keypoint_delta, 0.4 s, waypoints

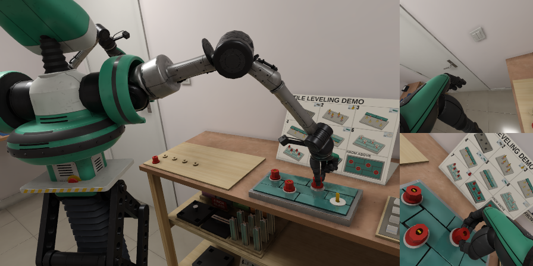R 331 496 806, 0 100 0, 52 -1 86, 19, tips 13 30 123, 24 65 125, 6 62 124, -10 41 64, -21 39 58. L -380 118 1343, 0 100 0, -18 0 -98, 96, tips 15 12 123, 21 -106 124, 4 -106 125, -13 -107 122, -28 -104 102. Base. Camera 1412, -4 33 94, 99 13 0

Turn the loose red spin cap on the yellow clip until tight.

R498500499501500518498500482t504519494i498488497m500495498r500500495l500501496 L500500500499499499499499499 B500500501
